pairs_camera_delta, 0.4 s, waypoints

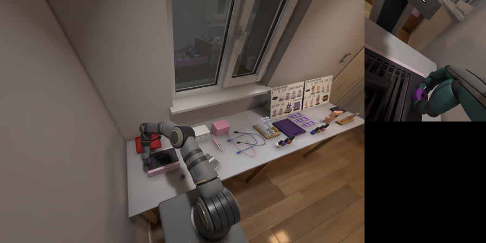R -214 250 783, -1 71 70, -10 70 -71, 21, tips 12 23 104, 20 57 105, 6 57 105. Base. Camera 819, 0 -72 -70

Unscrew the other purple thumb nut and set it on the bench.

position x=+0 y=-4 z=-4 rotation rx=-0.3 ry=-28.0 rz=-27.9 grip=-15 thumb thumb_x=+2 thumb_y=+18 thumb_z=-6 index index_x=-2 index_y=-10 index_z=-2 middle middle_x=-1 middle_y=-8 middle_z=-3 | base forward=+0 left=+0 turn_left=+0.0
